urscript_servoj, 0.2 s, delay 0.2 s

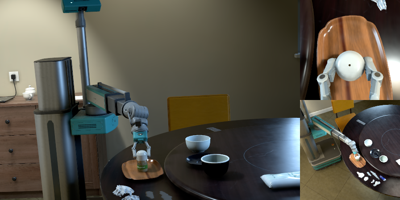R joints 64 104 77 -16 -51 -155, 355 -723 832, 8 -66 -74, -99 -12 0, 42. Torso joints 477. Camera 528 -2413 1349, -7 98 -17, 100 6 -6
servoj([1.1170, 0.104, 0.077, -0.2870, -0.8856, -2.7070])
rq_move(101)
set_torso([0.477])

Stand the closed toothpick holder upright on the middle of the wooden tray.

rq_move(0)
